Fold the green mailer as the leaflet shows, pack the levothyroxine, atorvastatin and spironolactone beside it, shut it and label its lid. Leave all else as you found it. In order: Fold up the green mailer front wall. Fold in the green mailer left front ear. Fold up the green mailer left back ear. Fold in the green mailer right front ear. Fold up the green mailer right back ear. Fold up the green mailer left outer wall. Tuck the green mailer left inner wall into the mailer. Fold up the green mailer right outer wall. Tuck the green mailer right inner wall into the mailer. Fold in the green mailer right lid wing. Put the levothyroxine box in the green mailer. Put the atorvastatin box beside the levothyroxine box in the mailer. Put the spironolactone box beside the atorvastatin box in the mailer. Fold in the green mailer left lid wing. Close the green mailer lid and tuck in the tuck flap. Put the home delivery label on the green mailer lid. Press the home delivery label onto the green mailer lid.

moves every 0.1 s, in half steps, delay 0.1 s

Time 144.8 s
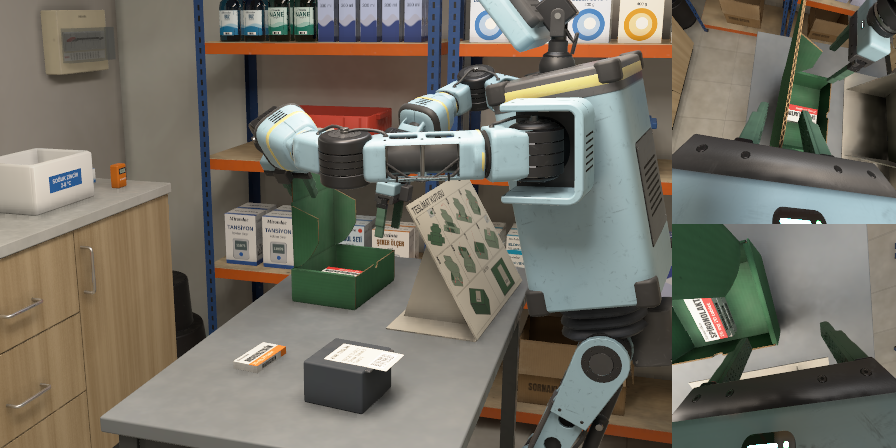C514 R534632766490600499548506588093e600552811 L485602735524583550590500456043e506559641

R486504531429552473500 L521494546450500524500
R485504522427552473500 L522492544450500524500
R485506505428550475500 L522494544450500524500e567458636
R483508489428550475500 L522494538458500521500e572474621
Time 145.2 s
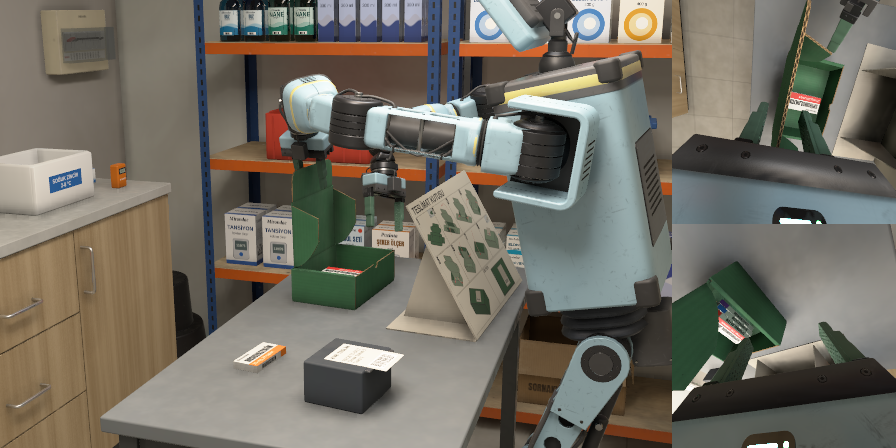C514 R532633772499589455577530557093e605563815 L489600744510598519590500456043e513551661

R480508480428552475500 L512496519479500511500
R479508475428552475500 L501500503
R479510471429550473500
R479506471428552475500
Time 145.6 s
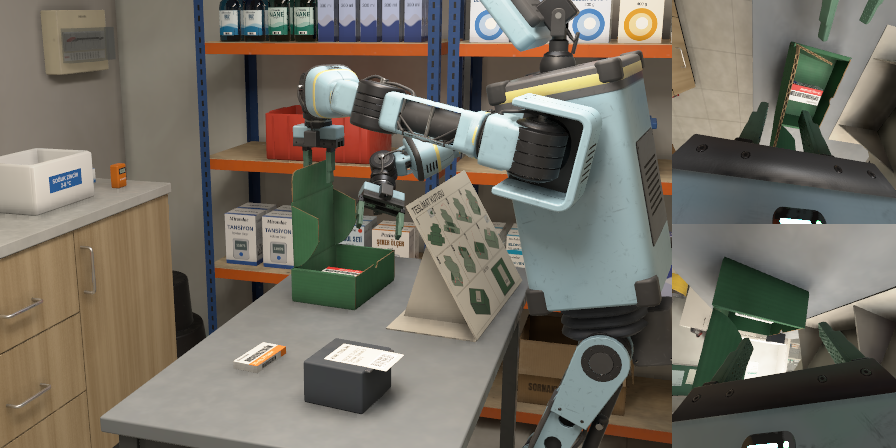C514 R528635769487554417595530504093e608580815 L492599749500600500590500457043e522547677

R480506473428552475500
R486506480439544479500
R492504488467524490500 L502502501
R498500495491506496500
